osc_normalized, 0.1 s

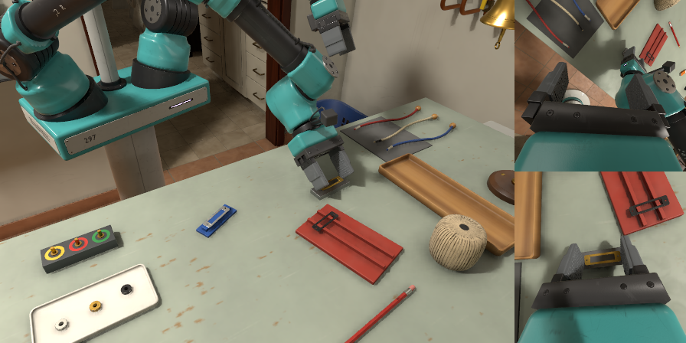R 725 104 835, 78 -14 -60, -17 -99 0, 60. L 587 287 1020, 56 -6 -83, 33 -90 29, 94. Camera 1026 -405 1289, -57 55 -61, 70 71 0

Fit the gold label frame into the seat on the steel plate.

[0.000, 0.000, 0.000, 0.000, 0.000, 0.000, -0.21, 0.000, 0.000, 0.000, 0.000, 0.000, 0.000, -1.00]
